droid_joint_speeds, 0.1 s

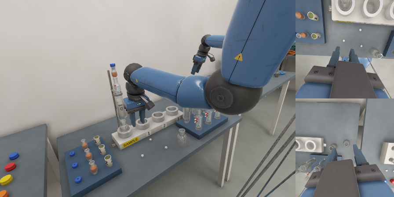R joints 19 35 59 10 -76 -29, 682 -383 276, 33 6 -94, 17 -99 0, 53. L joints 5 7 89 3 -87 -15, 517 245 203, 17 -3 -99, -17 -98 0, 33. Torso joints 815. Camera 41 509 533, 76 -53 -39, -60 -80 -9

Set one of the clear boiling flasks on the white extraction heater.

[0.00, 0.01, 0.02, 0.00, -0.03, 0.01, 0.44, 0.00, 0.00, 0.02, 0.00, -0.02, 0.00, 0.65, -0.084]
